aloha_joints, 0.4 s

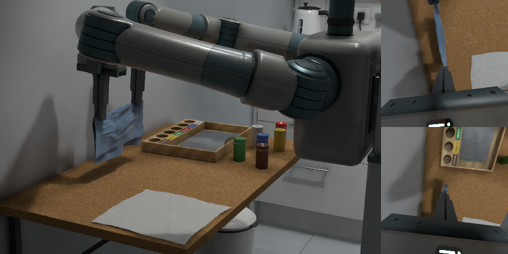R joints 94 16 -78 86 89 -102 -21, 652 -27 952, 7 0 -100, -100 -1 -7, 2. L joints 107 32 -99 93 102 -88 -29, 652 161 949, 6 0 -100, -100 0 -6, 2. Torso joints 581. Base. Camera -316 1546 1365, 43 -86 -26, -89 -45 1
[1.875, 0.550, -1.730, 1.624, 1.772, -1.532, -0.514, 0.01, 1.642, 0.279, -1.360, 1.499, 1.556, -1.777, -0.359, 0.02, 0.581, 0.000, 0.000, 0.000]

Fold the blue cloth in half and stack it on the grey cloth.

[1.867, 0.360, -1.713, 1.556, 1.760, -1.508, -0.384, 0.00, 1.628, 0.478, -1.337, 1.609, 1.552, -1.790, -0.460, 0.03, 0.581, 0.000, 0.000, 0.000]
